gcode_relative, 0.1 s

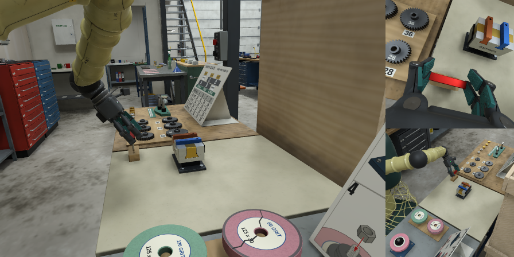R 701 124 84, 52 -21 -83, -37 -93 0, 75. Camera 394 -668 357, 54 78 -30, 81 -58 -3

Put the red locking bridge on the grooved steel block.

G91 G1 X7.6 Y-8.6 Z17.7 A0.0 B0.0 C0.0 S62.5
